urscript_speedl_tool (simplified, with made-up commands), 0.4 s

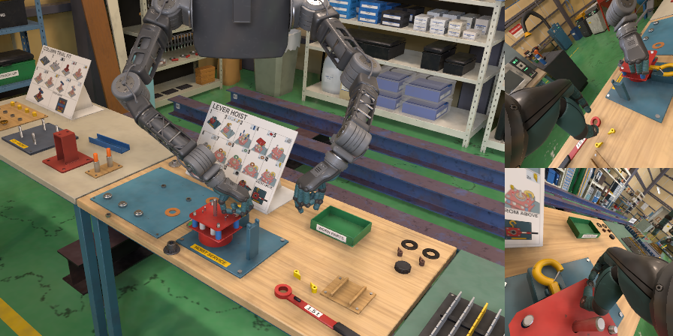R -32 860 1326, 0 100 0, 100 0 -7, 6, tips 18 31 106, 18 61 108, 6 43 74, -10 40 65. L 168 732 1177, 0 100 1, 93 -1 37, 17, tips 15 -25 125, 15 -70 125, 6 -43 74, -10 -40 66. Base. Camera 947, 1 46 89, 100 -2 0

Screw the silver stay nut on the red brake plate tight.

right: speedl(in_tool([-0.001, -0.002, 0.000, 0.00, 0.00, 0.00]), a=5)
right: rq_move(255)
right: set_thumb([0.002, 0.015, -0.004])
right: set_index([0.002, -0.010, -0.005])
right: set_middle([0.000, 0.000, -0.010])
right: set_ring([0.000, 0.000, -0.007])
left: speedl(in_tool([0.000, 0.000, 0.000, 0.00, 0.00, 0.00]), a=5)
left: rq_move(211)
left: set_thumb([0.000, 0.000, 0.000])
left: set_index([0.000, 0.000, 0.000])
left: set_middle([0.000, 0.000, 0.000])
left: set_ring([0.000, 0.000, 0.000])
set_base([0.000, 0.000, 0.000])
